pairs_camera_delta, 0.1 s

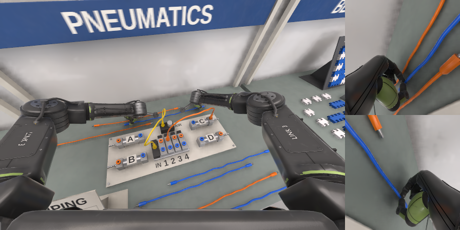R 191 -56 805, 56 47 69, -31 -65 69, 0, tips 17 35 107, 19 50 108, 7 44 63, -10 42 56, -22 41 51. L -267 50 715, -48 73 49, 30 66 -69, 0, tips 17 -36 107, 19 -50 108, 7 -44 67, -10 -40 59, -21 -40 54. Base. Head 0 50. Camera 1442, 0 -64 -77

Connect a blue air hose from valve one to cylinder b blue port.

R: position x=-4 y=-20 z=-26 rotation rx=-1.1 ry=-3.9 rz=+3.9 thumb thumb_x=+2 thumb_y=+20 thumb_z=-12 index index_x=+4 index_y=-17 index_z=-14 middle middle_x=+0 middle_y=+1 middle_z=-2 ring ring_x=+0 ring_y=+2 ring_z=-1 little little_x=+0 little_y=+1 little_z=-1 | L: position x=+4 y=-22 z=-25 rotation rx=+1.9 ry=+3.9 rz=-3.9 grip=+1 thumb thumb_x=+4 thumb_y=-25 thumb_z=-18 index index_x=+6 index_y=+22 index_z=-21 middle middle_x=+0 middle_y=+0 middle_z=-3 ring ring_x=+0 ring_y=-1 ring_z=-2 little little_x=+0 little_y=+0 little_z=-1 | base forward=+0 left=+0 turn_left=+0.0
